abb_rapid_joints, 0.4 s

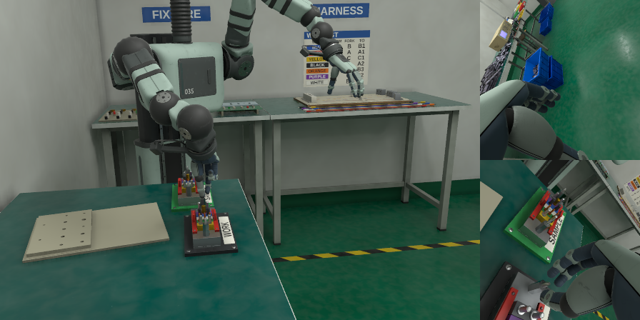R joints 107 25 11 50 -29 -88 -119, 529 -288 77, 0 0 -100, -67 74 -1, 14, tips 12 26 104, 20 53 105, 5 52 105, -9 34 53. L joints 157 -15 -39 121 -40 -6 -5, 482 289 235, 0 0 -100, -100 0 0, 81, tips 13 10 103, 18 -89 104, 3 -89 105, -11 -90 102. Torso joints 687. Base. Camera 1299 -836 416, -73 63 -27, 66 75 -3
T_ROB_R: MoveAbsJ [107.5,24.6,10.8,50.4,-28.9,-87.8,-119.1], vmax, fine, tool0;
T_ROB_R: g_MoveTo 13.6;
T_ROB_R: Set_thumb [11.8,26.2,104.0];
T_ROB_R: Set_index [19.9,53.0,105.0];
T_ROB_R: Set_middle [4.8,51.8,104.6];
T_ROB_R: Set_ring [-8.8,33.9,53.0];
T_ROB_L: MoveAbsJ [157.0,-14.7,-38.5,120.8,-39.9,-6.1,-5.2], vmax, fine, tool0;
T_ROB_L: g_MoveTo 80.6;
T_ROB_L: Set_thumb [12.6,10.3,103.3];
T_ROB_L: Set_index [17.7,-89.0,104.3];
T_ROB_L: Set_middle [3.4,-89.5,105.3];
T_ROB_L: Set_ring [-10.5,-90.1,102.1];
Set_torso [687.2];
Set_base [0.0,0.0,0.0];

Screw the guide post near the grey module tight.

T_ROB_R: MoveAbsJ [98.8,12.0,0.4,35.3,-44.1,-103.3,-144.7], vmax, fine, tool0;
T_ROB_R: g_MoveTo 14.2;
T_ROB_R: Set_thumb [11.3,26.5,104.1];
T_ROB_R: Set_index [20.0,53.1,105.0];
T_ROB_R: Set_middle [4.8,52.1,104.6];
T_ROB_R: Set_ring [-8.8,34.1,54.5];
T_ROB_L: MoveAbsJ [157.2,-14.7,-38.5,120.9,-40.0,-6.2,-5.2], vmax, fine, tool0;
